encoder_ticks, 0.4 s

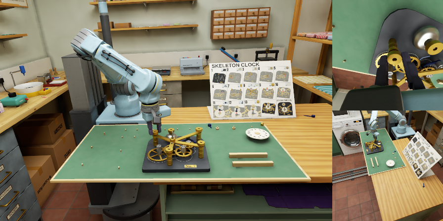R joints 106 48 63 101 -69 74 -169, 261 -469 93, 0 0 -100, 85 53 0, 25. Torso joints 522. Base. Camera 364 -1211 482, -6 92 -38, 100 4 -5
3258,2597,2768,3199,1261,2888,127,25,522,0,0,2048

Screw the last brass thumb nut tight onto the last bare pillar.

3248,2578,2740,3207,1292,2860,242,16,523,0,0,2048
